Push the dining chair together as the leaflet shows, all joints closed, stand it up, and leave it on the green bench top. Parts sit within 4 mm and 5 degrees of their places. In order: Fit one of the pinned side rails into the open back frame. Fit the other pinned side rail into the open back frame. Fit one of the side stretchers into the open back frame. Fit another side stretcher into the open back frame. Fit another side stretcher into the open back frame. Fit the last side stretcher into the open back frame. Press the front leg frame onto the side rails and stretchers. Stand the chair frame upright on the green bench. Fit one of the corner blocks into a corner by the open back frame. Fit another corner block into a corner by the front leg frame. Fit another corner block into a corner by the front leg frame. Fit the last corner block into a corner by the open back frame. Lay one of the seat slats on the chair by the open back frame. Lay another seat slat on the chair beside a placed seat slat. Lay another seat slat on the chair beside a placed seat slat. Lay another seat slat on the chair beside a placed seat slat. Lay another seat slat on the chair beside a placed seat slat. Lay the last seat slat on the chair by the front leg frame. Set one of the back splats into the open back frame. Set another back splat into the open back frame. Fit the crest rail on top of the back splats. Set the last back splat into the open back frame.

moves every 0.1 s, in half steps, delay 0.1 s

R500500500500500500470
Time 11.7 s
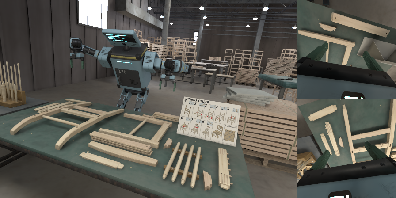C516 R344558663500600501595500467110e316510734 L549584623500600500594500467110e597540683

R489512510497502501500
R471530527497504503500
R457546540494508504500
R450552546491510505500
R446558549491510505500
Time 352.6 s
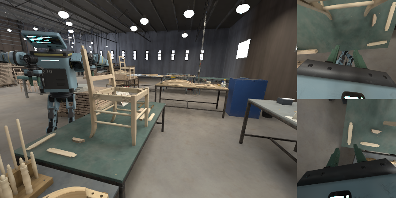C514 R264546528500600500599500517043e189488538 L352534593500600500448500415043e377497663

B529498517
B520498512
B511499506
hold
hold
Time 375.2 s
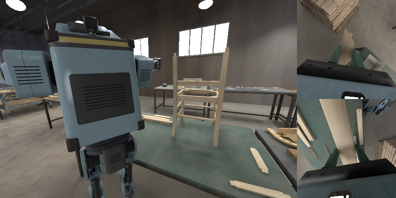C515 R437543526498600497454496411052e514492512 L299538453450587500500500600034e288504388

R548482557e522500489
R528488535
hold
hold
hold
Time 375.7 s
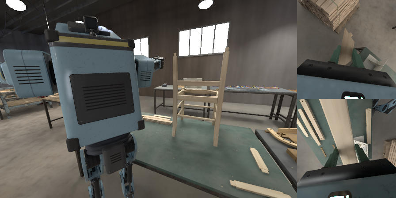C515 R446539536501600500452500412052e518493510 L300538453450587500500500600034e288504388

hold
R500498500
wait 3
R500498500 B500500499
B501502497
B501505494
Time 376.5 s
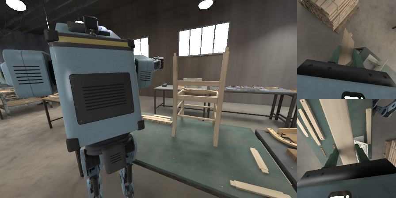C515 R446539536501600500452500412052e518492510 L300538453450587500500500600034e288504389

B502508491
B503511488
B504514485
B505516481
B506518478
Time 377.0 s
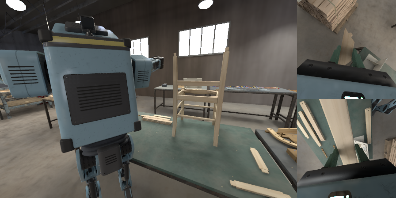C515 R446539533500600500448500414052e516493504 L296538457450587502504500600034e281504394

B507520476
B508523473
B508525471
B509527468
B510529466
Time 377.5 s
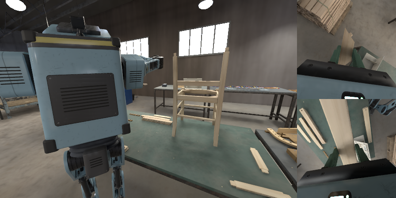C515 R446539529500600500440500420052e513493491 L290538468451587507514500599034e268504407

B510531464
B511533462
B512534460
B512536458
B512536457
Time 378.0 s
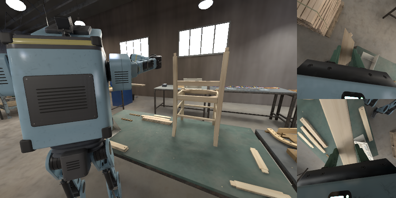C515 R446539522500600500429500429052e507492475 L282538484452587514528500596034e251504427

B513537456
B514538455
B513539454
B513540454
B514540453
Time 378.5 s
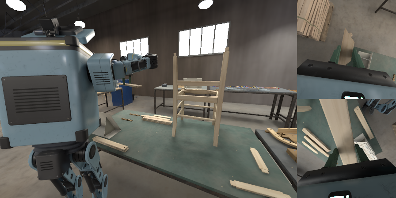C515 R444539514500600500419500442052e496493457 L276538504455587522544500590034e236504453

B514540453
B514540453
B514540453
B514539454
B513538455
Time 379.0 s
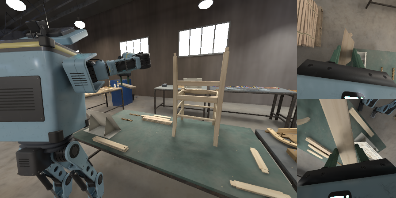C515 R440539506500600500410500457052e482493441 L273538525460587529559500581034e225504483

B513537456
B513537456
B512536458
B511535460
B511533461
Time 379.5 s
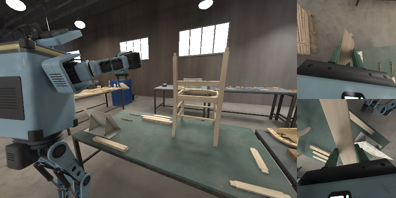C515 R436539499500600499404500472052e466493428 L274538545465587536571500570034e220504511

B511531463
B510529465
B509527468
B508526470
B508524472
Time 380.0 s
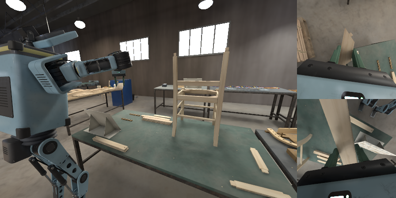C515 R431539494500600499401500485052e453493420 L278539561470587540580500560034e219504533

B507521475
B506519478
B505517481
B504514484
B504511487
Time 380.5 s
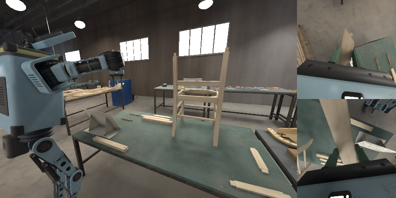C515 R428539491500600499400500494052e444493416 L281538571474587542585500553034e220504548

B503509490
B502506493
B501503496
B500502498
B500506500
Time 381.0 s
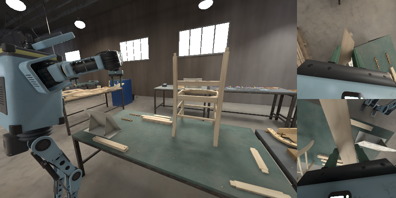C515 R427539490500600499400500497052e441492415 L282539575475587543586500551034e220504552

B500512500
B500519500
B500525500
B500530500
B500533500
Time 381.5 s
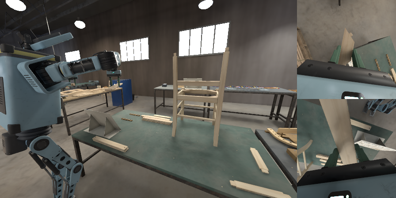C515 R419539495500600499400500497052e432493421 L274538579475587543586500551034e211504557

B500534500
B500534500
B500532500
B500529500
B500525500
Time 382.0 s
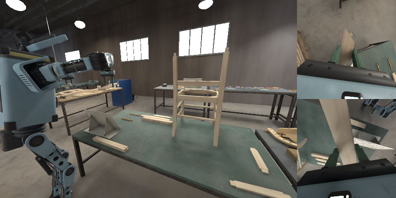C515 R403539504500600499400500497052e417492429 L259539588475587543586500551034e196504566

B500519500
B500512500
B500506500
hold
hold
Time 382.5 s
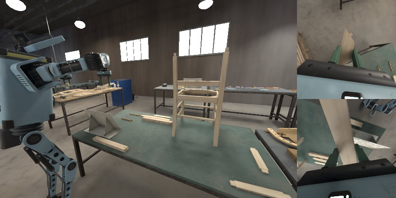C515 R397539508500600499400500497052e411492432 L252539592475587543586500551034e190504569

hold
hold
hold
hold
B500505501
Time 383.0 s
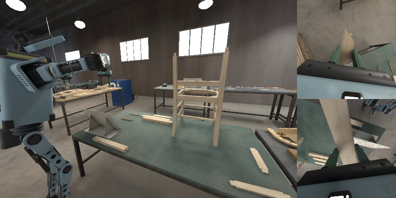C515 R397539507500600499400500497052e412492432 L252538592475587543586500551034e191504569

B499512501
B498519502
B498525503
B498529504
B498533504
